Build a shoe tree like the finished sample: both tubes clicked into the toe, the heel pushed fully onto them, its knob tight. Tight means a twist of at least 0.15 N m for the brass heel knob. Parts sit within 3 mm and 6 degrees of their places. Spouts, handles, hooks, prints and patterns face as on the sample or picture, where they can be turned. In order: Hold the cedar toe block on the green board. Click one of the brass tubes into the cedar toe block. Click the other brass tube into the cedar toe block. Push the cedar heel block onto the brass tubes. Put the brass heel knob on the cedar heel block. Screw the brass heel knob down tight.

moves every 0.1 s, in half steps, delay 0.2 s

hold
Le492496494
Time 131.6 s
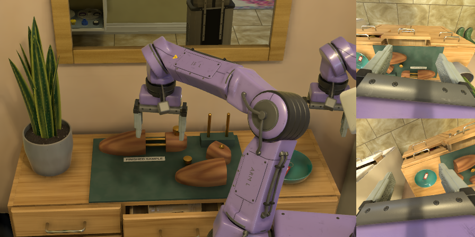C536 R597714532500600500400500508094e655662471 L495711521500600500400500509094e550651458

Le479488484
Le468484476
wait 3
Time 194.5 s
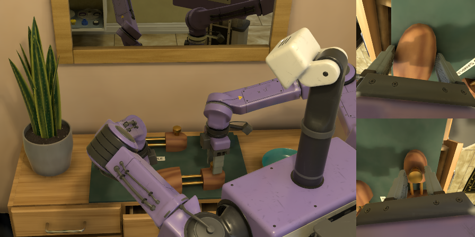C536 R535778571500600500538500407038e616703576 L487792565526597504486500599085e469697490

R500500500500342500500
R500500500500342500500
R500500500500340500500
R500498500500340500500
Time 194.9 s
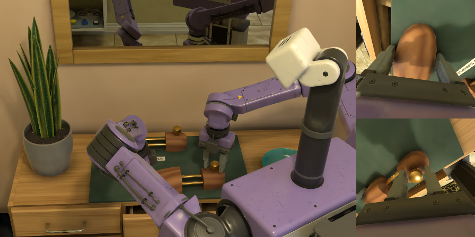C536 R535778571500600500595500470038e616700576 L487792565526597504486500599085e469697490

R500500500500340500500
R500500500500342500500
R500500500500342500500
R500500500500342500500
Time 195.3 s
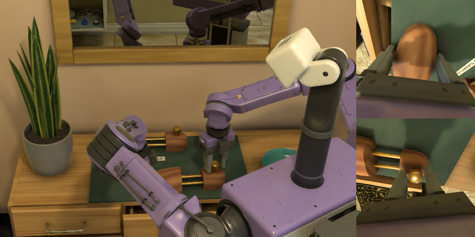C536 R535778571500600500583500555038e615698575 L487792565526597504486500599085e469697490

R500500500500340500500
R500498500500340500500
R500498500500340500500
R500500500500342500500
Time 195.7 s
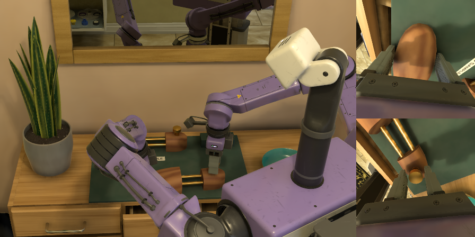C536 R535779571500600500510500599038e614696575 L487792565526597504486500599085e469697490

R500500500500342500500
R500500500500342500500
R500500500500342500500
R500500500500342500500
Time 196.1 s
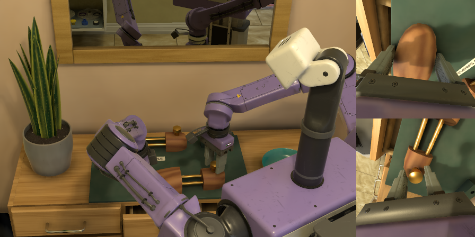C536 R535778571500600500429500571038e614695574 L487792565526597504486500599085e469697490

R500500500500340500500
R500500500500340500500
R500500500501340498500
R500500500501350498495
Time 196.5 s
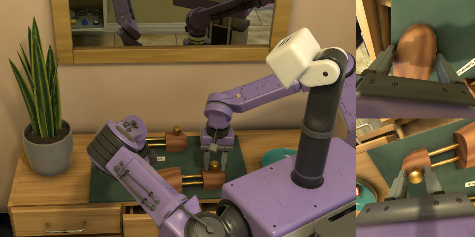C536 R535778571500600500401500490038e614694574 L487792565526597504486500599085e469697490

R498500499501388498500
R500498500500434500495
R500498500500472500500
R500498500500492500495
